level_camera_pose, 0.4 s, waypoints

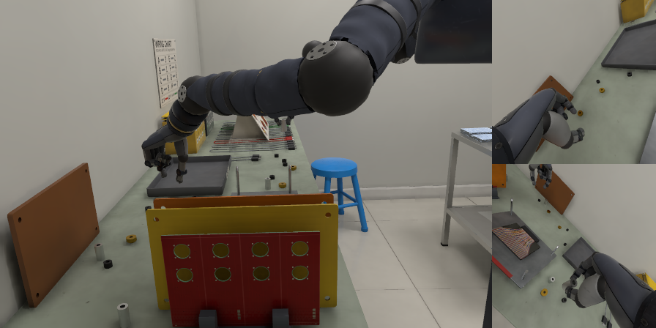R 104 233 1205, 1 100 0, -99 1 -16, 4, tips 16 34 124, 16 61 125, 6 45 62, -10 43 55, -22 42 51. L -181 270 844, -4 99 11, 83 10 -55, 18, tips 15 -23 124, 16 -70 125, 6 -44 74, -10 -40 66, -21 -39 60. Base. Camera 448, -1 29 96, 100 5 0
R526558551501600500401501484004t500500500i500500500m500500500r500500500l500500500 L455568461496599511583510445018t500500500i500500500m500500500r500500500l500500500 B500500500

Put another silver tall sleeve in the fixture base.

R505554538500600500401500484000t501512496i502488496 L438569456493598517599509488018
